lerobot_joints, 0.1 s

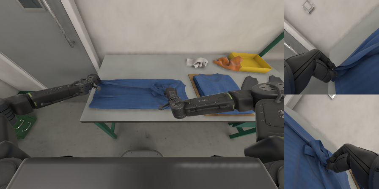R joints 79 48 -123 125 -11 -76 114, 497 -160 189, 47 0 -88, 88 0 47, 0, tips 12 32 105, 18 41 105, 3 38 105, -11 38 103, -23 40 92. L joints 69 60 -99 92 -2 -32 96, 623 324 180, 42 0 -91, -91 0 -42, 0, tips 13 -26 104, 18 -39 104, 3 -39 106, -11 -39 103, -24 -40 92. Torso joints 683. Base. Head 0 54. Camera 126 0 705, 58 0 -82, 0 -100 0
{"right_j1.pos": 79.5, "right_j2.pos": 48.0, "right_j3.pos": -122.8, "right_j4.pos": 124.6, "right_j5.pos": -10.9, "right_j6.pos": -76.2, "right_j7.pos": 114.1, "right_grip.pos": 0, "right_thumb_x.pos": 12.2, "right_thumb_y.pos": 31.8, "right_thumb_z.pos": 105.1, "right_index_x.pos": 17.9, "right_index_y.pos": 41.3, "right_index_z.pos": 105.2, "right_middle_x.pos": 2.8, "right_middle_y.pos": 38.2, "right_middle_z.pos": 105.3, "right_ring_x.pos": -10.7, "right_ring_y.pos": 37.9, "right_ring_z.pos": 102.5, "right_little_x.pos": -23.3, "right_little_y.pos": 39.6, "right_little_z.pos": 91.8, "left_j1.pos": 68.7, "left_j2.pos": 60.4, "left_j3.pos": -98.9, "left_j4.pos": 92.4, "left_j5.pos": -2.2, "left_j6.pos": -32.1, "left_j7.pos": 96.2, "left_grip.pos": 0, "left_thumb_x.pos": 12.5, "left_thumb_y.pos": -26.2, "left_thumb_z.pos": 103.6, "left_index_x.pos": 17.9, "left_index_y.pos": -38.9, "left_index_z.pos": 104.4, "left_middle_x.pos": 3.2, "left_middle_y.pos": -38.9, "left_middle_z.pos": 105.6, "left_ring_x.pos": -10.6, "left_ring_y.pos": -38.6, "left_ring_z.pos": 102.6, "left_little_x.pos": -23.7, "left_little_y.pos": -39.7, "left_little_z.pos": 91.9, "t1.pos": 682.8, "forward.pos": 0.0, "left.pos": 0.0, "turn_left.pos": 0.0, "pan.pos": -0.1, "tilt.pos": 54.5}

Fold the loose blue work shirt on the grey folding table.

{"right_j1.pos": 79.6, "right_j2.pos": 48.1, "right_j3.pos": -122.7, "right_j4.pos": 124.7, "right_j5.pos": -10.2, "right_j6.pos": -75.9, "right_j7.pos": 113.9, "right_grip.pos": 0, "right_thumb_x.pos": 17.2, "right_thumb_y.pos": 67.9, "right_thumb_z.pos": 84.7, "right_index_x.pos": 15.3, "right_index_y.pos": 21.9, "right_index_z.pos": 95.1, "right_middle_x.pos": 5.1, "right_middle_y.pos": 28.2, "right_middle_z.pos": 99.5, "right_ring_x.pos": -10.7, "right_ring_y.pos": 38.7, "right_ring_z.pos": 102.5, "right_little_x.pos": -23.2, "right_little_y.pos": 39.6, "right_little_z.pos": 91.8, "left_j1.pos": 69.1, "left_j2.pos": 60.3, "left_j3.pos": -99.3, "left_j4.pos": 92.3, "left_j5.pos": -1.1, "left_j6.pos": -31.9, "left_j7.pos": 95.5, "left_grip.pos": 0, "left_thumb_x.pos": 16.4, "left_thumb_y.pos": -57.7, "left_thumb_z.pos": 88.5, "left_index_x.pos": 14.9, "left_index_y.pos": -21.5, "left_index_z.pos": 94.4, "left_middle_x.pos": 4.5, "left_middle_y.pos": -28.3, "left_middle_z.pos": 99.8, "left_ring_x.pos": -10.6, "left_ring_y.pos": -38.9, "left_ring_z.pos": 102.5, "left_little_x.pos": -23.5, "left_little_y.pos": -40.4, "left_little_z.pos": 91.9, "t1.pos": 682.8, "forward.pos": -0.1, "left.pos": 0.0, "turn_left.pos": 0.0, "pan.pos": 0.0, "tilt.pos": 54.5}
